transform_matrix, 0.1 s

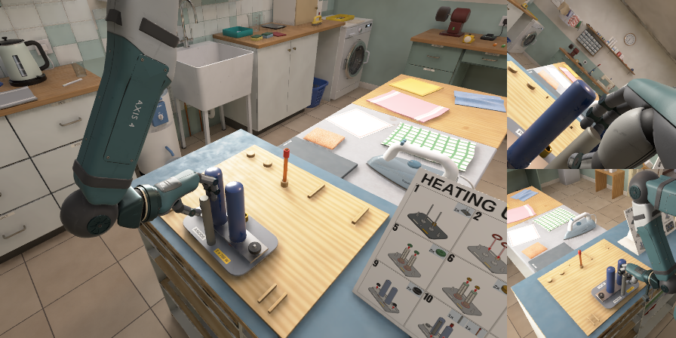R 432 14 165, 49 -1 -87, 87 1 49, 31, tips 15 24 124, 24 70 125, 6 69 125. Base. Camera 204 -392 592, 55 58 -60, 72 -69 -2
matrix: -0.004 0.871 0.492 0.432 1.000 0.011 -0.012 0.014 -0.015 0.491 -0.871 0.165; gripper: 0.031; thumb: 0.015 0.024 0.124; index: 0.024 0.070 0.125; middle: 0.006 0.069 0.125
base: 0.000 0.000 0.000

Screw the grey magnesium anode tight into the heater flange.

matrix: -0.155 0.888 0.433 0.432 0.959 0.241 -0.151 0.016 -0.238 0.391 -0.889 0.171; gripper: 0.029; thumb: 0.016 0.024 0.124; index: 0.023 0.069 0.125; middle: 0.006 0.068 0.125
